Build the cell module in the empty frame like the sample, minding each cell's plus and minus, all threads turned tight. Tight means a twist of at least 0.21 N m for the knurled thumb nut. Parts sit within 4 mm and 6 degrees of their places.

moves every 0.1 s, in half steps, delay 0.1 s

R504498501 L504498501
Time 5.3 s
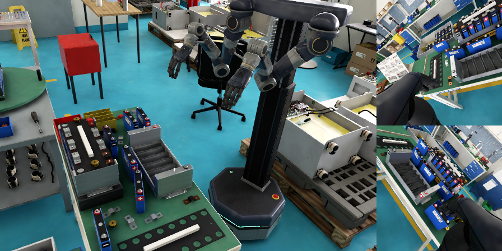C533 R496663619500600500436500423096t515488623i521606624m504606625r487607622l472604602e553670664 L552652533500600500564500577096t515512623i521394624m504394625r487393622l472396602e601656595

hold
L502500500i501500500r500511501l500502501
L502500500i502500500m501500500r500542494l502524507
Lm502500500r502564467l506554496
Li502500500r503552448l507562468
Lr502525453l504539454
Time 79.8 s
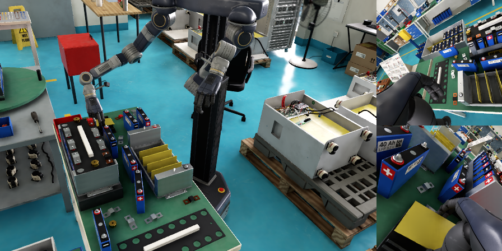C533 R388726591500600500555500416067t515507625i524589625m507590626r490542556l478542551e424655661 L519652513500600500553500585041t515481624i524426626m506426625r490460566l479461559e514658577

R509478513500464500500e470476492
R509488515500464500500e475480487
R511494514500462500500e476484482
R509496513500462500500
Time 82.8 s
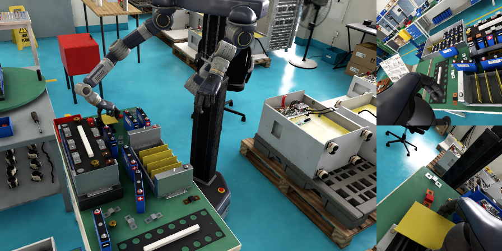C533 R396731606500600500588500548068t516507624i523590625m507590625r490543556l478542551e411645645 L519652513500600500553500585041t515481624i524426626m506426625r490460566l479461559e514658577

Rt500497500i500503500m500504500
Rt500496500i500504500m500504500
Rt500491500i500506500m500507500r500499502l500498504
Ri500504500m500504500r500498506l500499503
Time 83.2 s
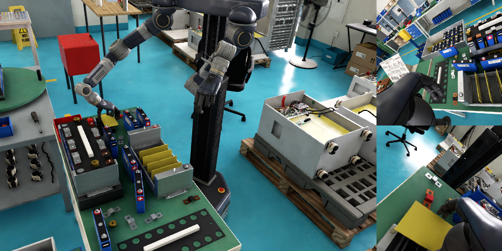C533 R396731606500600500588500548076t516503624i523594625m507595625r490543556l478542551e411645645 L519652513500600500553500585041t515481624i524426626m506426625r490460566l479461559e514658577

Rt499495500r500499504l501498506
hold
Rr500500502l500500503
Rl500500502
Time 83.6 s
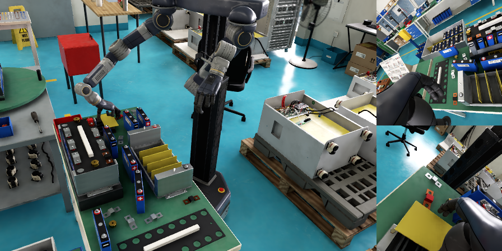C533 R396731606500600500588500548086t515496624i523598625m507598625r490541561l478539557e411645645 L519652513500600500553500585041t515481624i524426626m506426625r490460566l479461559e514658577

Rr500500502
Rr500500502
R502494502r500500502l501500501
R502474502r500500502l501500501e491488508
R502452500e487480519
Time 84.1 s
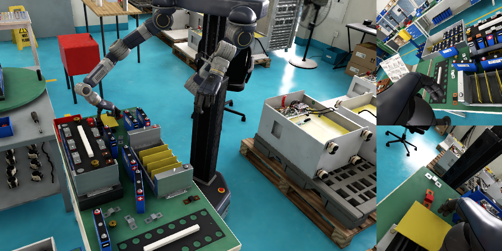C533 R396730606500600500588500548086t515496624i523598625m507598625r490541564l479539559e410644647 L519652513500600500553500585041t515481624i524426626m506426625r490460566l479461559e514658577

R504444501r500499501
R504448501r500499501
R502466502
hold
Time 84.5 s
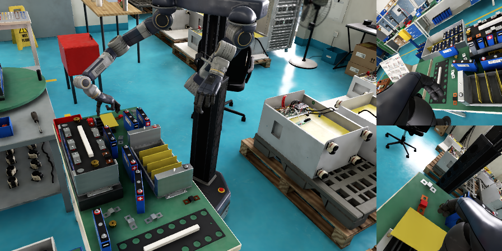C533 R396719606499600500588501548086t515496624i523598625m507598625r490540566l479539559e409641651 L519652513500600500553500585041t515481624i524426626m506426625r490460566l479461559e514658577

hold
hold
hold
R505476497500502500500
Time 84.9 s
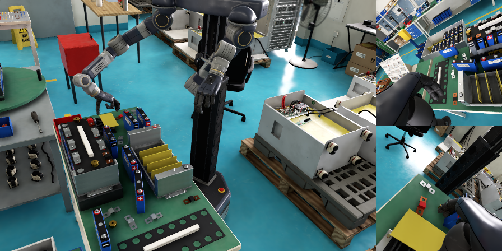C533 R396719606500600500588500548086t515496624i523598625m507598625r490540566l479539559e409641651 L519652513500600500553500585041t515481624i524426626m506426625r490460566l479461559e514658577

R513450491502506498500
R533438469502522491500e494490499
R556436444505538485500e489486488
R571446427506548480500e495496483
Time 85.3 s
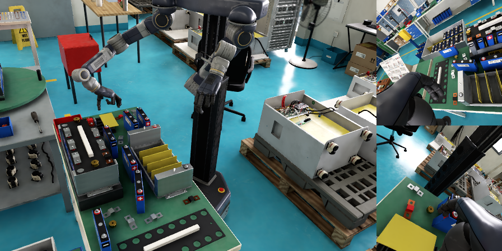C533 R403706599506600501594494532086t515496624i523598625m507598625r490540566l479539559e407638651 L519652513500600500553500585041t515481624i524426626m506426625r490460566l479461559e514658577

R580458419506556478500e509520486
R584462418502558477500e524536495
R586462420499558476500e531540504
R586464420495560476500e537544513
